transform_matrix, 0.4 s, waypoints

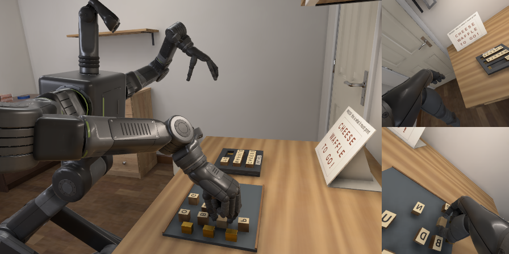R 490 -318 33, 0 0 -100, 97 -23 0, 10, tips 15 28 124, 16 63 125, 6 44 73, -10 40 65, -21 40 59. L 390 319 283, 0 0 -100, -100 0 0, 96, tips 15 12 123, 21 -106 124, 4 -106 125, -13 -107 122, -28 -104 102. Base. Camera 508 -850 406, -14 95 -28, 99 14 -5
right matrix: 0.232 0.973 -0.002 0.490 0.973 -0.232 0.001 -0.318 0.001 -0.003 -1.000 0.033; gripper: 0.010; thumb: 0.015 0.028 0.124; index: 0.016 0.063 0.125; middle: 0.006 0.044 0.073; ring: -0.010 0.040 0.065; little: -0.021 0.040 0.059
left matrix: 0.000 -1.000 -0.001 0.390 -1.000 0.000 -0.001 0.319 0.001 0.001 -1.000 0.283; gripper: 0.096; thumb: 0.015 0.012 0.123; index: 0.021 -0.106 0.124; middle: 0.004 -0.106 0.125; ring: -0.013 -0.107 0.122; little: -0.028 -0.104 0.102
base: 0.000 0.000 0.000

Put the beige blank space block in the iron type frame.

right matrix: 0.241 0.971 -0.001 0.490 0.971 -0.241 0.002 -0.310 0.001 -0.002 -1.000 0.064; gripper: 0.000; thumb: 0.018 0.052 0.115; index: 0.020 0.040 0.116; middle: 0.006 0.044 0.068; ring: -0.010 0.040 0.061; little: -0.020 0.041 0.055
